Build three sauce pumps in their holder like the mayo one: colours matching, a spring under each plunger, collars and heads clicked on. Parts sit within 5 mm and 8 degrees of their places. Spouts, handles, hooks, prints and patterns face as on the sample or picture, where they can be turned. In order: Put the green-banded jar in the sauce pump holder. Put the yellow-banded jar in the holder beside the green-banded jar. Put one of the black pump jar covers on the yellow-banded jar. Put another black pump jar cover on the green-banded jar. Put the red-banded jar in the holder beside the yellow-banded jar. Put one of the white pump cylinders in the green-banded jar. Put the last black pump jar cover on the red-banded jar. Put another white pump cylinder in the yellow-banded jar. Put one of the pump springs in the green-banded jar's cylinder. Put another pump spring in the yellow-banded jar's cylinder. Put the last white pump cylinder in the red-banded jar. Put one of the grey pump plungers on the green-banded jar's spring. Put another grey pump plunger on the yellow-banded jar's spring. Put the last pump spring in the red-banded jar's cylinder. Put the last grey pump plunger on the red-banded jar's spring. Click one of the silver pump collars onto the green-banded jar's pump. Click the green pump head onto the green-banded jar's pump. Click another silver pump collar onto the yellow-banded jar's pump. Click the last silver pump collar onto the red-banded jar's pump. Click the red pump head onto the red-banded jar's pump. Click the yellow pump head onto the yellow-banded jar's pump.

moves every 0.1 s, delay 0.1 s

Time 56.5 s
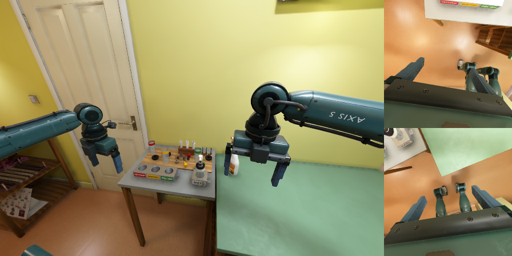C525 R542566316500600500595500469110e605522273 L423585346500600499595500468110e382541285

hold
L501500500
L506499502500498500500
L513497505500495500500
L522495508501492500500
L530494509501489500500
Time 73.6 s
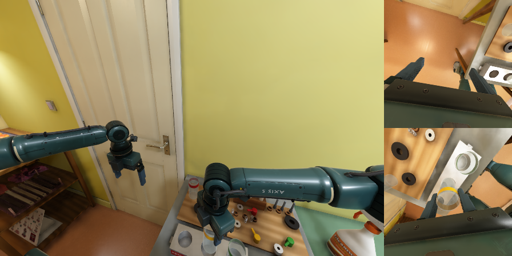C525 R518612306500600500545500410047e591545285 L443600345500600500595500468110e387539295

R496510498
R499511499
R500517500
R500521500
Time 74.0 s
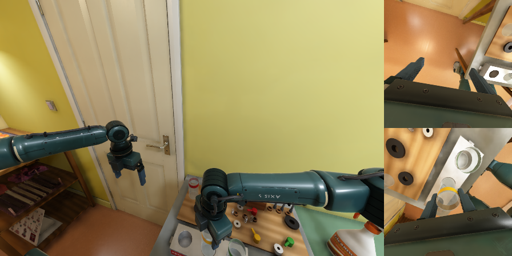C525 R517616305500600500545500410047e589548286 L443600345500600500595500468110e387539295

R500519500
R500514500
R500507500
hold
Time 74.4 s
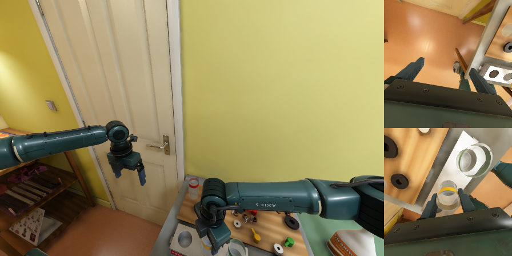C525 R517625305500600500545500410047e588552286 L443600345500600500595500468110e387539295

hold
hold
R500500500500500499514
hold
hold
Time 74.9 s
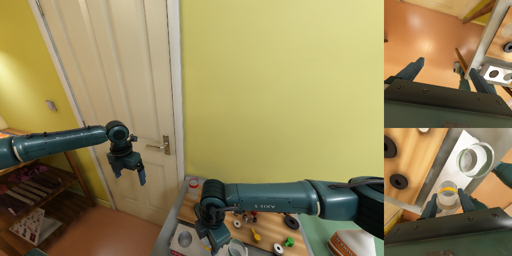C525 R517625305500600500545500411052e588552286 L443600345500600500595500468110e387539295

hold
L502500500
L513499501
R500498500 L527499501500499500460
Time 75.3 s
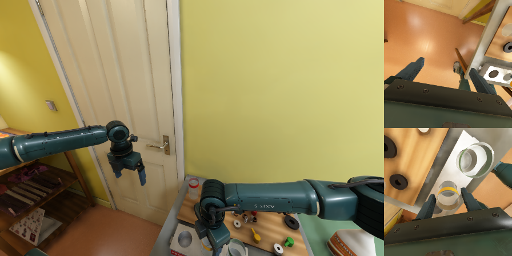C525 R517625305500600500545500410061e588552286 L444600345500600500595500468110e388539295

R501486500 L543507502500491500460
R505473501500499500505 L555518503500483500460
R519468505500497500500 L560523503500481500468
R534471509500494501500 L560524503500483499500
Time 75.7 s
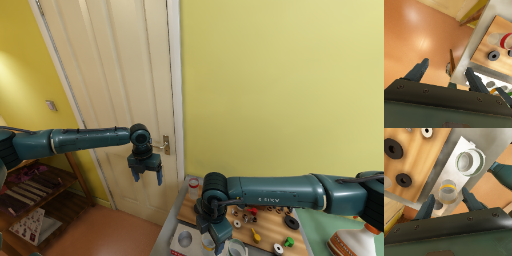C525 R518617305500600500546500411066e589549286 L463604346499600500599501484085e398537307

R547487512500492501500 L561524502500484499500
R554505514499491500500 L561525502500485499500e553505530
R557515514499490499500 L560525503501485500500e554507525
R557515514500490500500 L559524504501485500500e555513520
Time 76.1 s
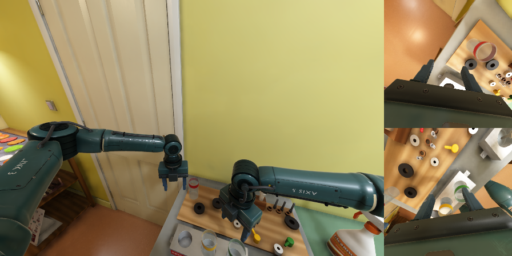C525 R539614311500600500556500417066e604545278 L490615347500600500600500508066e419539321

R557514515500490500500 L559524503500485499500e557516516
R558514515500490500500e513502487 L560525503500484499500e559517510
R557515515500490500500e520504479 L559526503501482499500e559518504
R557515514501490500500e518506479 L557526503501482499500
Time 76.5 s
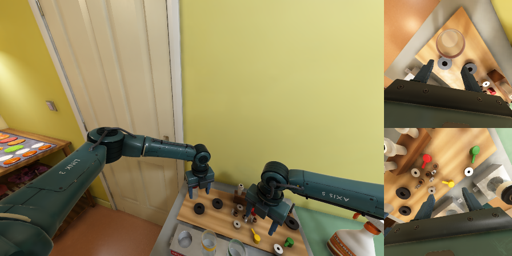C525 R568622318500600500569500428066e618548265 L519628348500600500594500535066e451548328

R557515514501490500500 L546523503500488500500
R557513515500490500500 L532518503
R555515515500489500500 L516510502
R553517514500489499500
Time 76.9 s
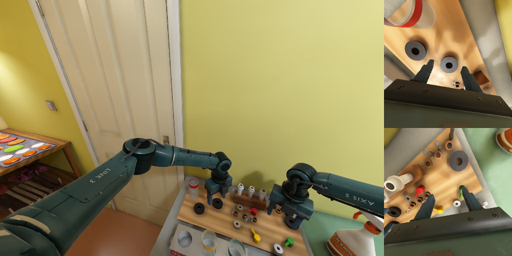C525 R589627324499600500578500437066e622550259 L533635348499600499589501545066e466554326

R539520510500492499500
R523520506 L499500501
R510513503
R503505501
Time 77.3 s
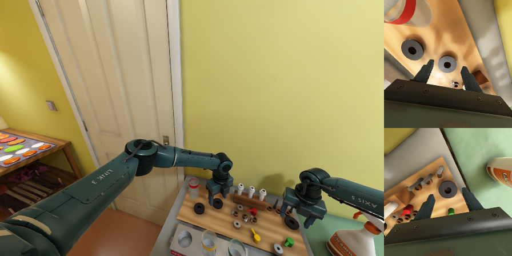C525 R604635327500600499583500445066e622554258 L534636348500600500590500545066e467555326

hold
R499500500
hold
hold
L500506499
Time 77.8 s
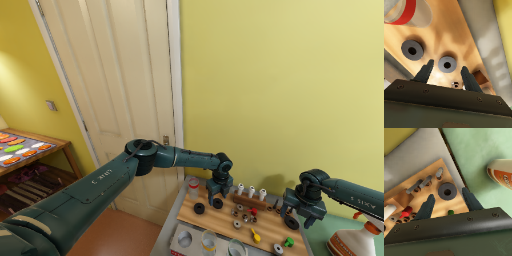C525 R605636327500600500583500445066e622555259 L534636349500600500590500545066e467555326

L500511497
L500512497
L500510499501500500477
hold
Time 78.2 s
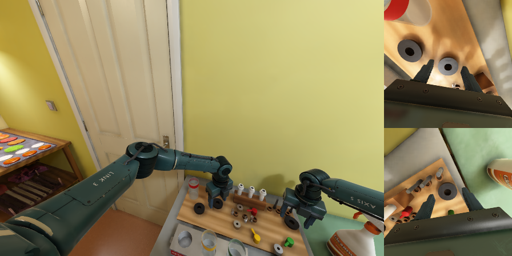C525 R604636328500600500583500445066e622555259 L533640348500600500590500545062e468557325

L500502500
hold
hold
hold
L500497500500500500495
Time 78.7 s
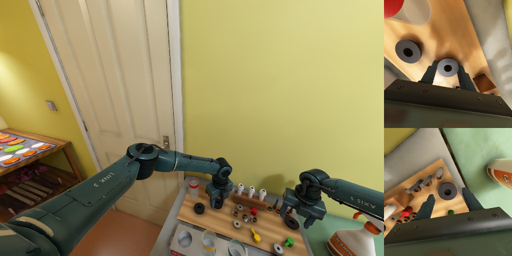C525 R604636328500600500583500445066e622555259 L533641348500600500590500545047e468558325

L499484497
L497469492
L492458479e479471506
L486455465499500500500e473466506
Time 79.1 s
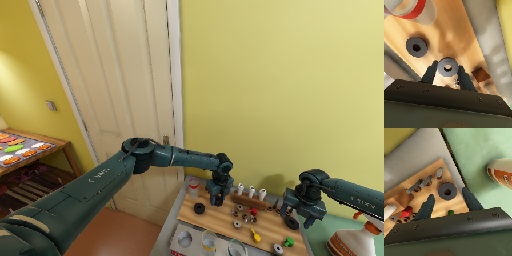C525 R604636327500600500583500445066e622555259 L532632345500600501590500545047e465554326

Re500501501 L481461453e472470504
L479469446e474477501
L478474443e476482500
L477480443e482486499
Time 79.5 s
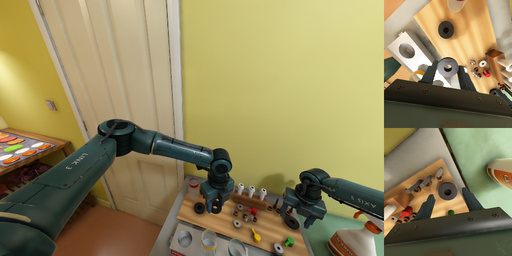C525 R604635327500600500583500445066e622554259 L523614321500600501590499544047e451539328

L481491453e490490499
L486503466
L493505482
L497504493
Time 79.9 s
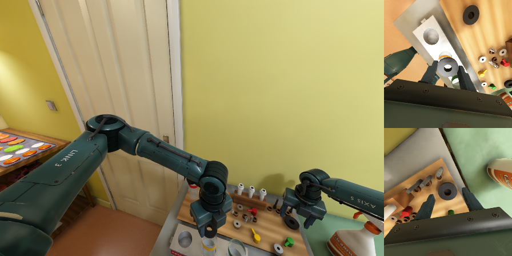C525 R604635327500600500583500445066e622554259 L517612307500600500590500544047e448537328

hold
L500501500
hold
hold
L502504498
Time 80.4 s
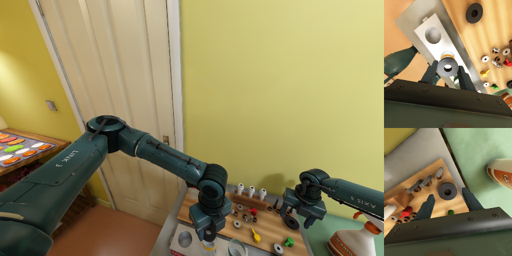C525 R604635328500600500583500445066e622554259 L517613306500600500590500545047e448537328

L503507495
L502508496
L501508498
L500507500
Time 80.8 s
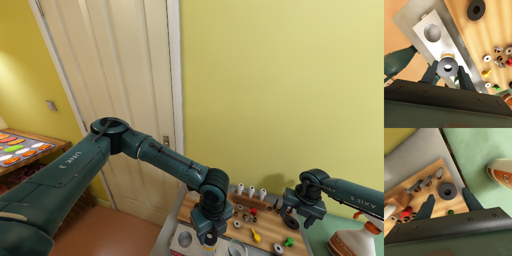C525 R604635328500600500583500445066e622554259 L517616305500600500590500545047e450539328

L500506500
hold
L500501500
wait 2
R500509501 L500501500500500500515
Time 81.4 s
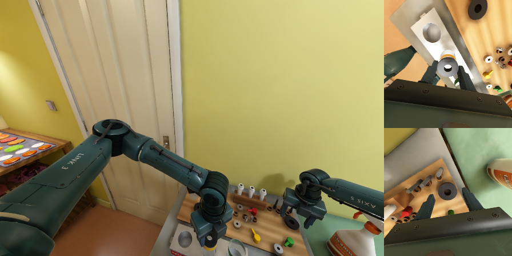C525 R604635328500600500583500445066e622554259 L517618305500600500590500544047e450540328

R499516501500500500477
R499513500
hold
hold
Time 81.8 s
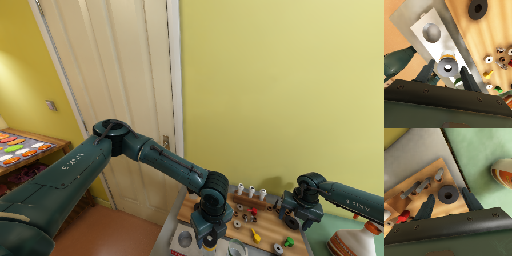C525 R604640328500600500583500445066e621557259 L517618305500600500590500544062e450540328

R500500500
hold
hold
hold
